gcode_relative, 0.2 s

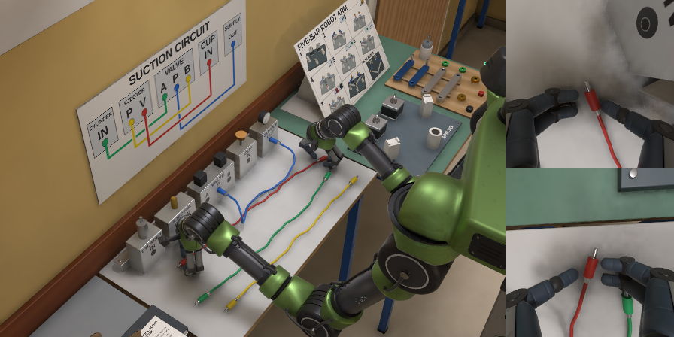R 568 -313 1, 1 -17 -99, -100 -4 -1, 28, tips 0 -23 129, 12 22 130, -12 21 130. L 657 225 1, 9 14 -99, 84 -54 0, 28, tips 0 23 129, 12 -22 130, -12 -22 130. Base. Camera -97 996 1384, 41 -59 -70, -82 -57 0

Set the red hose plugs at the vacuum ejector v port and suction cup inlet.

T1 G91 G1 X-0.4 Y-0.4 Z-2.4 A0.3 B0.4 C-0.2 S27.9
T2 G91 G1 X-0.3 Y0.1 Z-2.4 A-0.2 B0.2 C0.2 S28.4
